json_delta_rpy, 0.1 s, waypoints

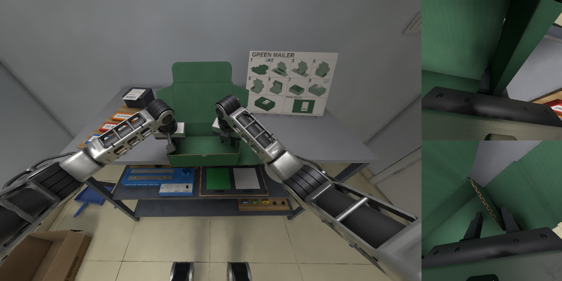R 535 -77 17, 24 -12 -96, -40 -91 1, 41. L 534 149 19, 33 2 -94, -3 100 0, 9. Base. Head 0 46. Camera 118 -1 452, 70 0 -71, 0 -100 0

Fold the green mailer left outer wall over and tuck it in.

{"right": {"position": {"x": 2.0, "y": 4.3, "z": -2.1}, "rotation": {"roll": 0.7, "pitch": -0.1, "yaw": 0.8}, "grip": 0.46}, "left": {"position": {"x": 1.7, "y": -1.3, "z": -5.0}, "rotation": {"roll": -0.3, "pitch": -0.6, "yaw": 0.0}, "grip": 0.04}, "base": {"forward": -0.3, "left": 0.1, "turn_left": 0.0}, "head": {"pan": 0.1, "tilt": -0.1}}
